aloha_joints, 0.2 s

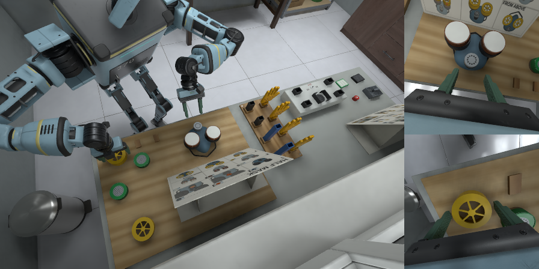R joints 133 79 -117 134 -100 76 -100, 362 -343 36, 0 0 -100, 41 91 0, 98. L joints 110 28 -80 124 53 -87 68, 481 27 124, 47 -23 -85, -43 -90 1, 58. Torso joints 325. Base. Camera 780 -317 839, -24 36 -90, 72 69 8
[1.913, 0.483, -1.396, 2.167, 0.932, -1.521, 1.178, 0.53, 2.313, 1.372, -2.034, 2.333, -1.750, 1.335, -1.743, 0.89, 0.325, 0.000, 0.000, 0.000]

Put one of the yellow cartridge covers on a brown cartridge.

[1.913, 0.483, -1.396, 2.166, 0.932, -1.521, 1.178, 0.53, 2.313, 1.372, -2.034, 2.332, -1.749, 1.335, -1.743, 0.52, 0.325, 0.000, 0.000, 0.000]
